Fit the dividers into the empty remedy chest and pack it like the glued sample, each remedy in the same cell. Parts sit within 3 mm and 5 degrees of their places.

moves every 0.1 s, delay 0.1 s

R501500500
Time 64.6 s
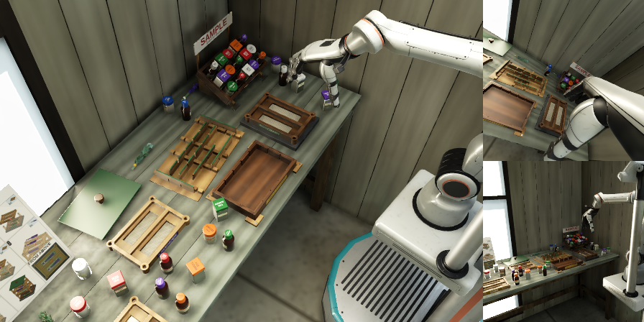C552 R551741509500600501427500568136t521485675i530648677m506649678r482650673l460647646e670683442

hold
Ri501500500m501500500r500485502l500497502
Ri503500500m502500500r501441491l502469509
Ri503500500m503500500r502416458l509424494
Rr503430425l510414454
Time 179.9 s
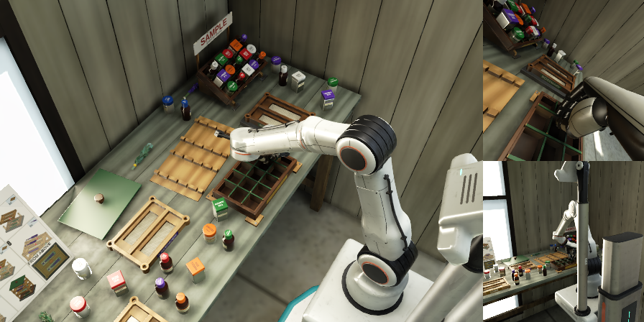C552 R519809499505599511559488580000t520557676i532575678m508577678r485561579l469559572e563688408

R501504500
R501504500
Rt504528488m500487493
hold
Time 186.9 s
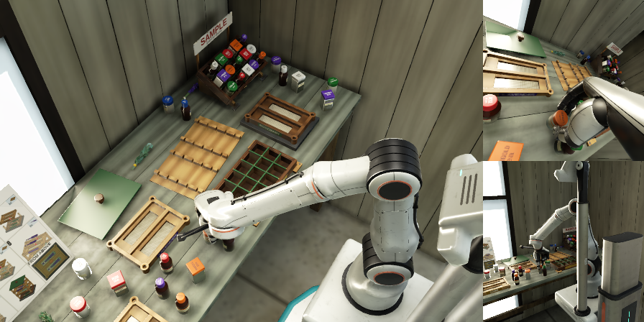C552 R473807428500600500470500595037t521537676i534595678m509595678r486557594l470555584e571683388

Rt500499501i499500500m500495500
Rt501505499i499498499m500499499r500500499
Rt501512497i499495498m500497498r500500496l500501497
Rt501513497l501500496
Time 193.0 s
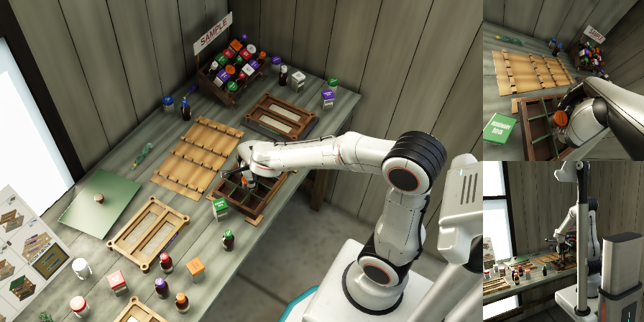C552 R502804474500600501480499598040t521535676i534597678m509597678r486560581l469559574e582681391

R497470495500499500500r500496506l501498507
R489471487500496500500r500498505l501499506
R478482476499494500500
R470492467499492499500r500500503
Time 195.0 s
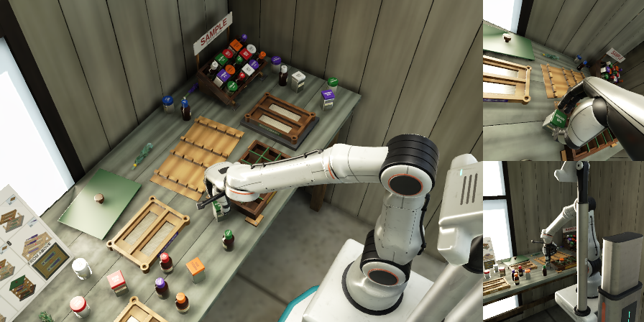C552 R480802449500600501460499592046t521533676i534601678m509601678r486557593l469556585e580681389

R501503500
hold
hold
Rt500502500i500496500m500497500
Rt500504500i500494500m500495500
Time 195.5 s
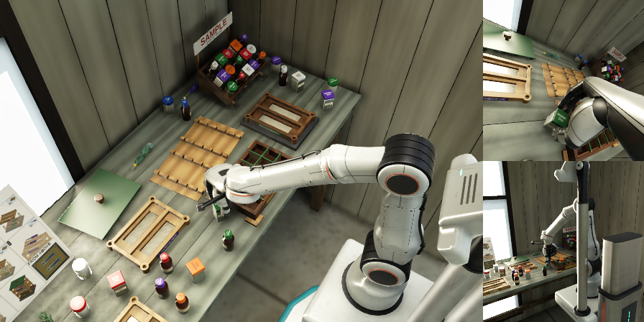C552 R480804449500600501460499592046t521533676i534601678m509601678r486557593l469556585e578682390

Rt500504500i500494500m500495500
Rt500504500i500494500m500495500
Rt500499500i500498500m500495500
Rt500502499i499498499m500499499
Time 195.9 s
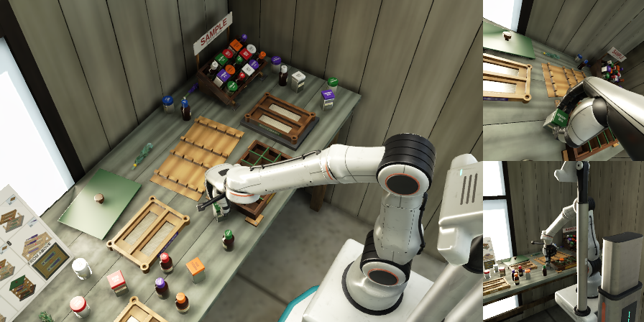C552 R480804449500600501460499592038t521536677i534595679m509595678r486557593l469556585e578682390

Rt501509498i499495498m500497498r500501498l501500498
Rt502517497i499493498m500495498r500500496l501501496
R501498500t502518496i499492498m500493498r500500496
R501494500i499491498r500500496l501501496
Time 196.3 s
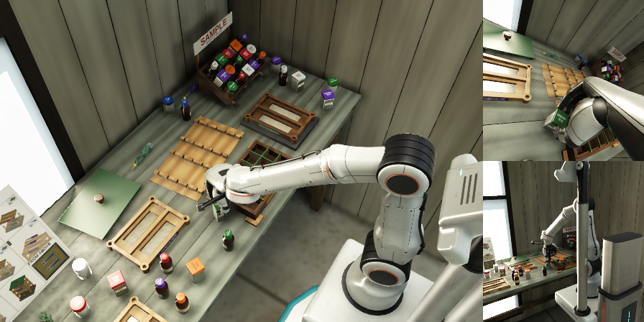C552 R480804449500600501460499592035t521537676i534593678m509594677r486557591l470556583e578682390

R501489500m499492497r500500496l501501497
R500481500r500501496l501501497
R500475500t501516496r500501496l500501497
R501478500
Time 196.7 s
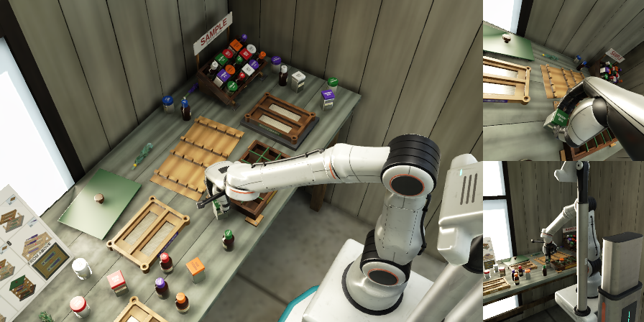C552 R480799449500600501460499592035t521538676i534594678m509594677r486557586l470557578e581681389

R501486500r499501496l500501497
R501493501
Rr499501497l500501497
hold
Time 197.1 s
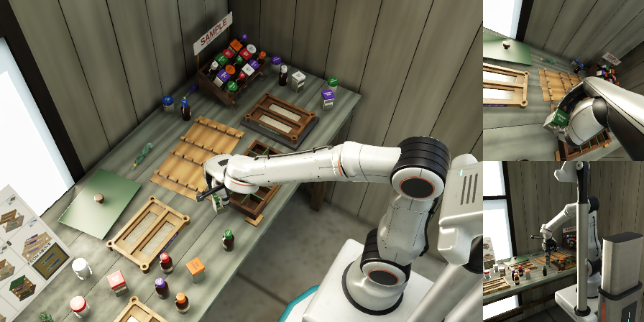C552 R480792449500600501460499592035t521538676i534593678m508594677r486558582l469559575e584681387

Rr500502498
R501499500
R501494500
R501487500
R502475503500503500500
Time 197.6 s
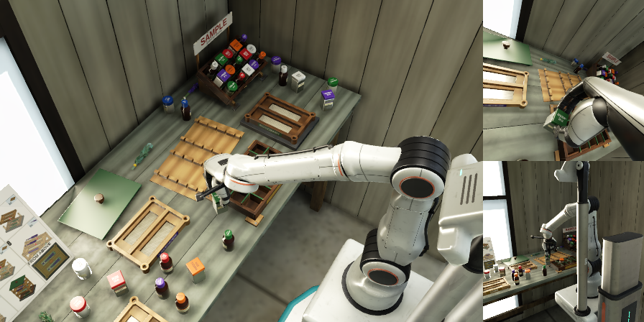C552 R480791449500600501460499592035t521538676i534593678m508594677r486560580l469559573e585681387

R503468507500506500500
R504474511500509500500
R505485513500512500500
R505493514500513499500
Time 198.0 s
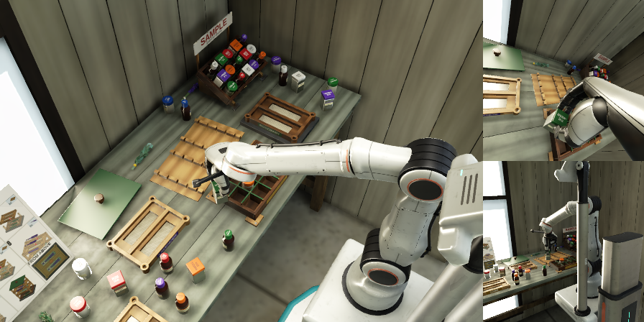C552 R481780452499600501468499595035t521538676i534593678m508594677r486560580l469559573e588681386

R506497516500514499500
R507500518500516499500
R508500519500517500500
R508500519500517500500
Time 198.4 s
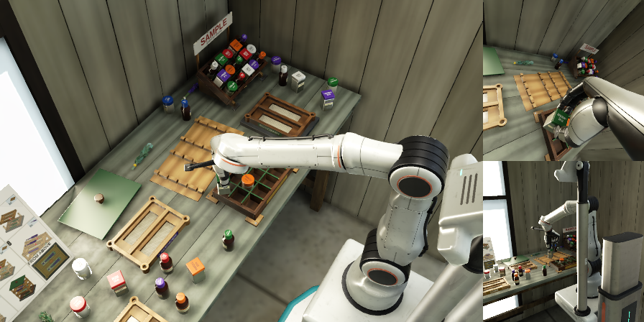C552 R484779459500600500490500599035t521538676i534593678m508594677r486560580l469559573e583681388

R508499519501517499500
R507499519501518499500
R507500519500518499500
R508500520500517499500
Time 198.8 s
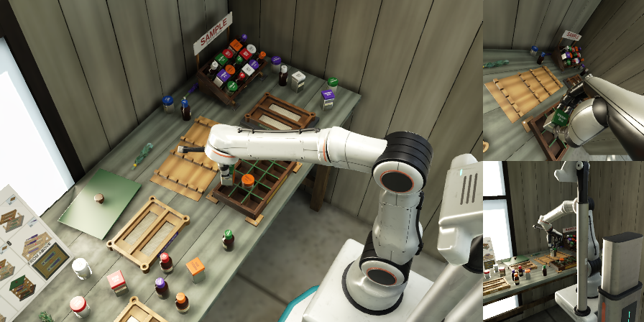C552 R487778467500600500517500599035t521538676i534593678m508594677r486560580l469559573e576682392

R508500519500517499500
R507500517500515499500
R506501515501513499500
R506507513501511500500
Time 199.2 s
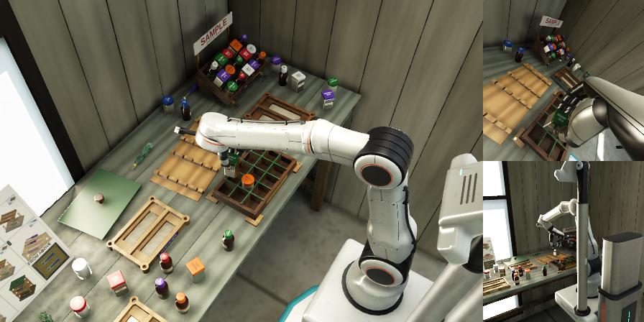C552 R490779476500600500541500591035t521538676i534593678m508594677r486560580l469559573e568684397

R505513510500509500500
R503519507500507500500
R502522503
R502520501
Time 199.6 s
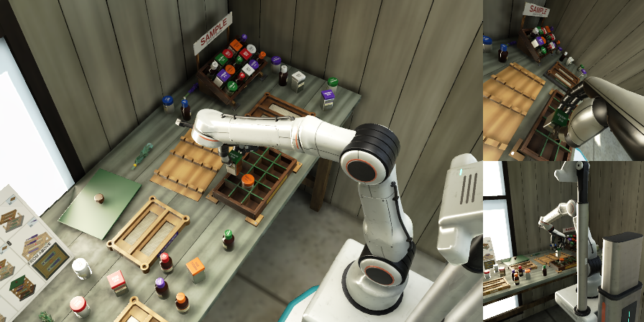C552 R492784480500600500554500584035t521538676i534593678m508594677r486560580l469559573e563686401

R501513500501500500500
R501506499
R501501499500500500500
hold
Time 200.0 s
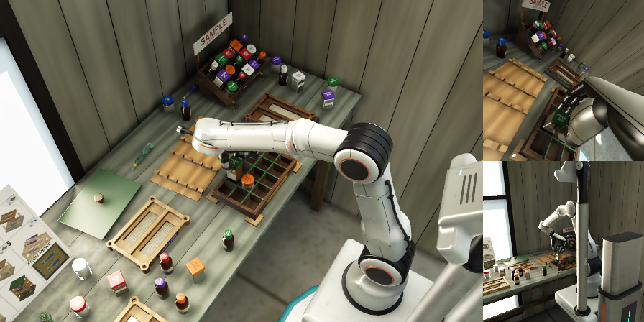C552 R492791481501600501555499584035t521538676i534593678m508594677r486560580l469559573e561687402

hold
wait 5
R501502499
R502507499501500500500
R502513499
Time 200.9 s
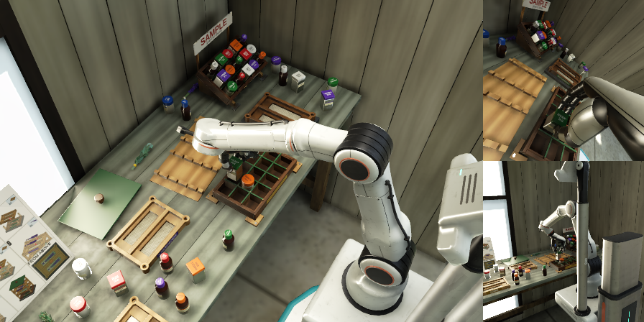C552 R492791481501600500555499584035t521538676i534593678m508594677r486560580l469559573e560687402

R501517500
R501516500
R501513500
R501509500t500516496m500493498r499501499l500500499
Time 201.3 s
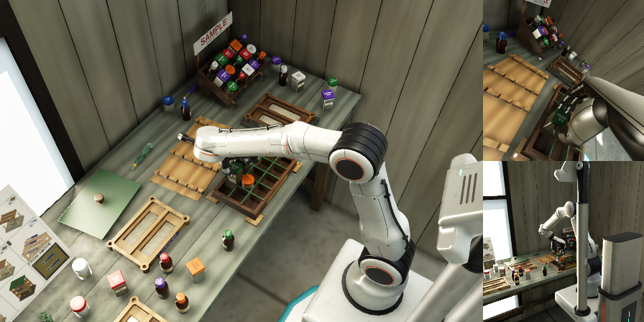C552 R492799480501600501555499584035t521538676i534593678m508594677r486560580l469559573e558688403

R501506500
hold
hold
R501499499
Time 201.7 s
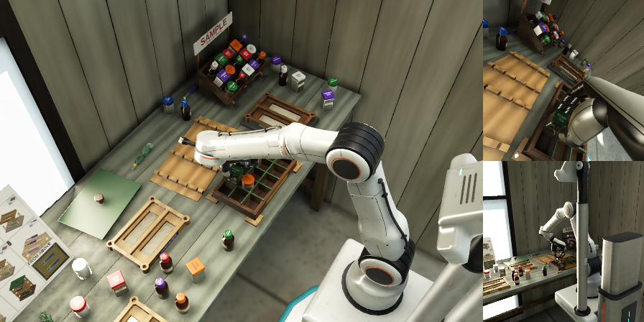C552 R492802481501600501555499584035t520538676i534593678m509594678r485561579l468559572e557689404

hold
Rt501512497i499493498m500494498
R501499500t500504499i500498499m500498499
Rt500499500i500501500m500501500
Rt500499500i500502500m500502500
Rt500499500i500502500m500502500
Rt500498500i500502500m500502500
R501498500
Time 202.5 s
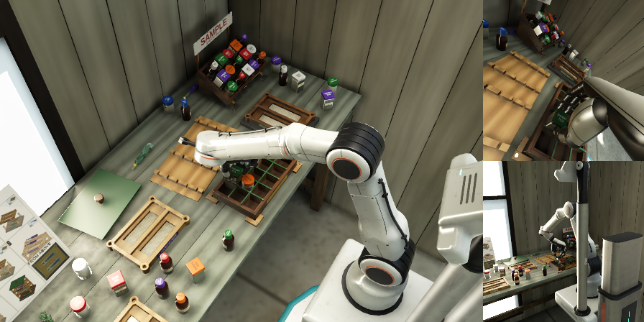C552 R492802480501600501555499584039t520535676i534596678m509597678r485561579l468559572e557689404

R501493500
R501486499t501498500i500504500m500503500r500499502l500499502
R499477497500499500500r500497509l501497508
R495472493500498500500r500498507l501498505
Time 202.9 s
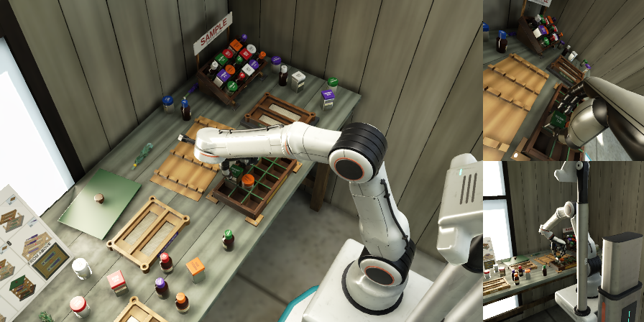C552 R492797480501600501555499584044t520533676i534599678m509599678r485560580l468559573e558688403

R486479483500494500500l502498508
R477489473500491500500r501498505l501499506
R471496466500489500500
R467499462499487500500r500498504
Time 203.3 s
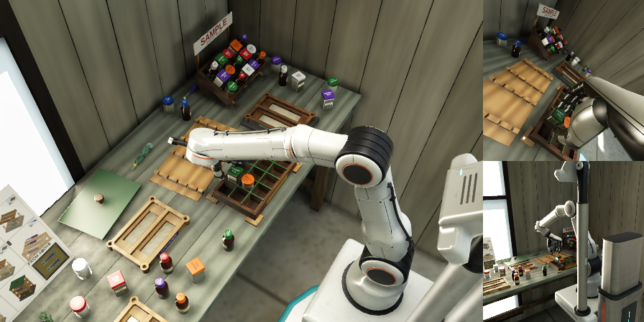C552 R484790472501600502546498589046t521533676i534600678m509601678r486557589l469555583e560687399

R465500460499486500500r500500503
R465500460499486501500l501500501
R466500459499486501500r500501502
R466500459499486501500
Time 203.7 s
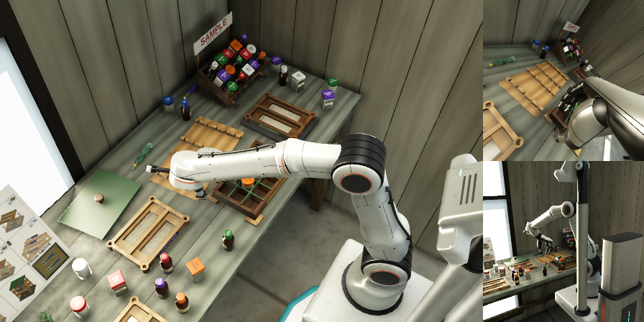C552 R468790454501600502526498596046t521533676i534600678m509601678r486556593l470556585e557687395

R465500460499486501500
R465500461499486501500
R466500461499486501500
R466499460499486501500
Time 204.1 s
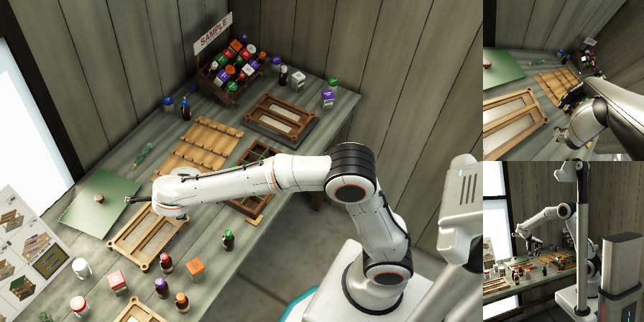C552 R453790436501600502506498600046t521533676i534600678m509601678r486557594l470556585e552689391

R466499460499487501500
R465499460498486501500
R465500460498486501500
R466500461499486501500
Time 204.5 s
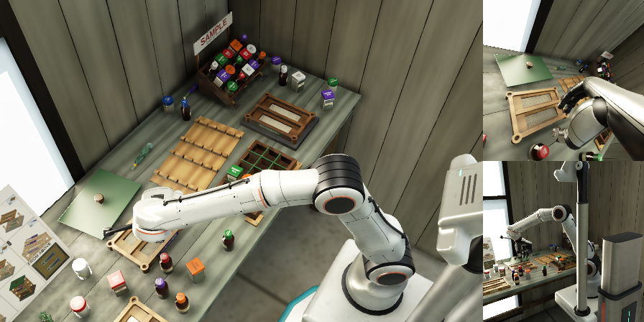C552 R437790418501600501485499599046t521533676i534600678m509601678r486557594l470556585e546692386

R466499461499486501500
R466499461499486501500
R465499461499486502500
R466501462499487502500
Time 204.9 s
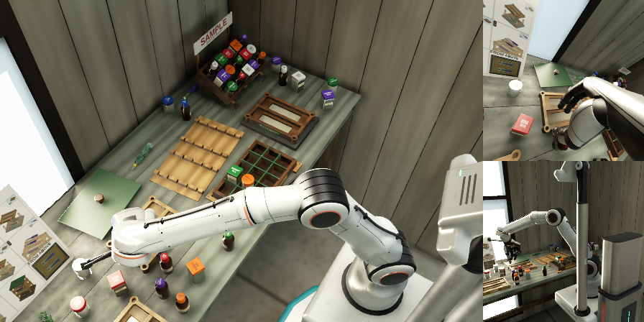C552 R421790401501600502464499593046t521533676i534600678m509601678r486557594l470556585e538697381

R473508469499489501500
R481515478499492501500
R490516488
R497513496499498502500
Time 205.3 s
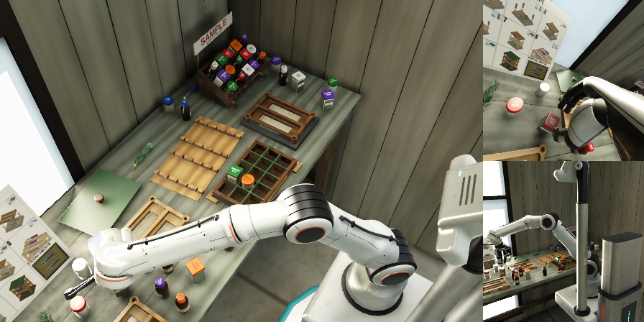C552 R410794388501600502452499587046t521533676i534600678m509601678r486557594l470556585e530704376

R500507500
hold
hold
hold
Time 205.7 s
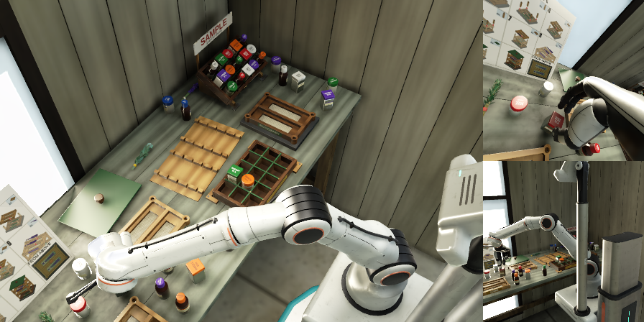C552 R409797388500600501450499587046t521533676i534600678m509601678r486557594l470556585e529705376

hold
R502499501
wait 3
R501502501
R501505501
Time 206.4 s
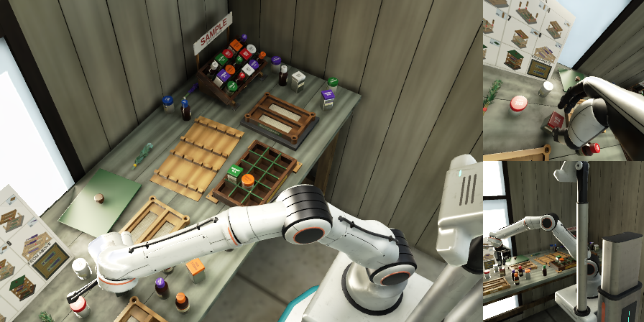C552 R410797388499600501451499587046t521533676i534600678m509601678r486557594l470556585e530704376

R501509500
R501511500
R502511500
R502507501500501500500
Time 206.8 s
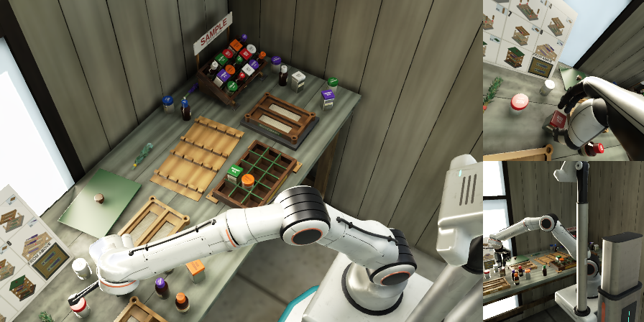C552 R409801388500600501450499587046t521533676i534600678m509601678r486557594l470556585e528705376

hold
R501499500
Rt501502501i499497500m500497500
Rt501504501i499495500m500495500
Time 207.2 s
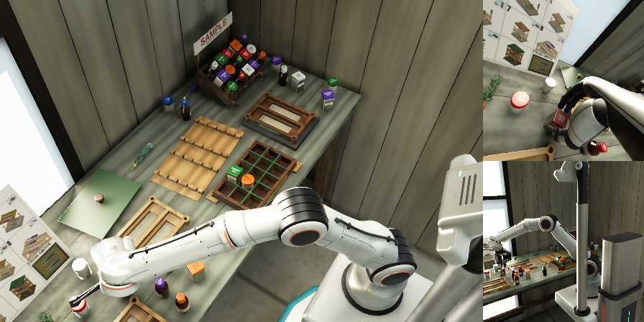C552 R410804388500600501451499587046t521533676i534600678m509601678r486557594l470556585e528706376

Rm500495500
Rt500505500i500495500m500495500
Rt500506500i500495500m500495500
Rt500502500i501500500m500499500
Rt501508498i500498499m500497498r500501498l500500498
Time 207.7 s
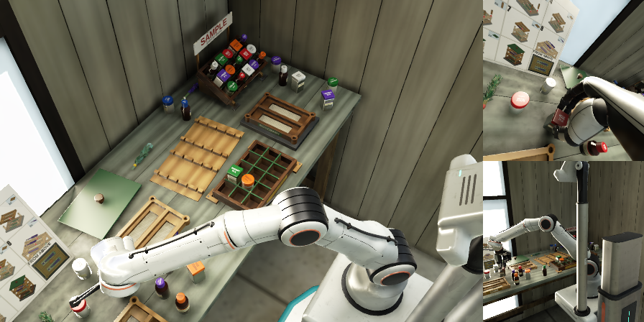C552 R410804388500600501451499587037t521536678i534594678m509595679r486557594l470556585e528706376

Rt501515496i499495498m500494497r500500496l500500496
R501498500t501519495i499492498m500492497r500500496l501500496
R501494500t501517495r500500496l501501496
R501488500t501517496i499491498m499490497r500500496l501501496
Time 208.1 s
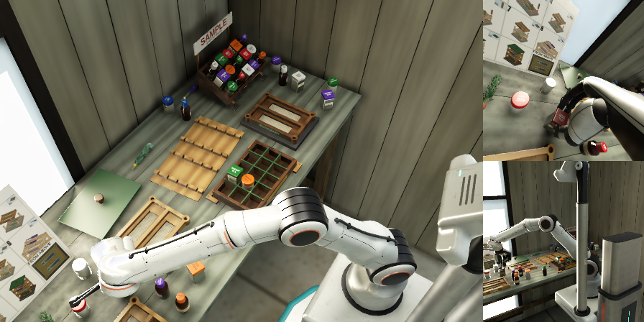C552 R409803388500600501451499587035t522539677i534595678m509595678r486557590l470556581e528706376

R501479501r500500496
R502474501r499501496l500501497
R502478500m500491497r499501496l500501497
R501485500
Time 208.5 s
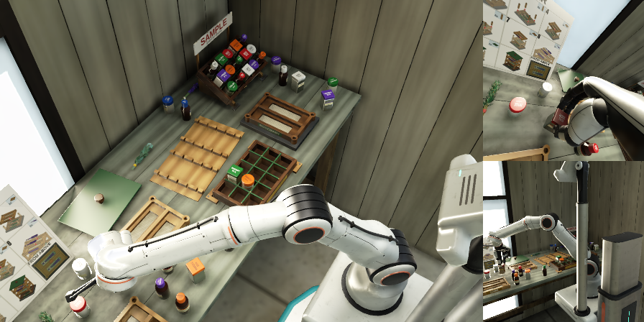C552 R410795388499600501451499587035t522538677i534594678m509594678r486557585l470557577e530704376

Rr500501497l500501497
R501497501
hold
Rr500502498l500501499
R502497500
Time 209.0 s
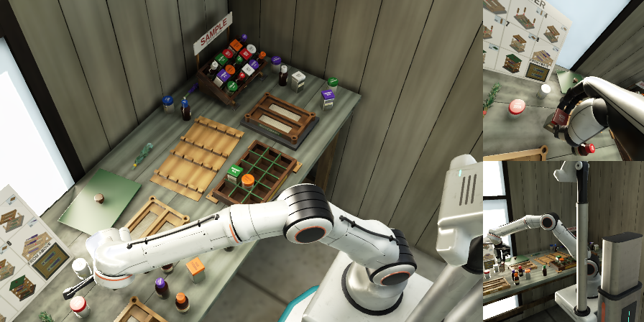C552 R409792388500600501451499587035t522538677i534594678m509594678r486558581l469559573e530704376

R502492500
R503484502r499502499
R508474507500499500500
R515468514500498500500
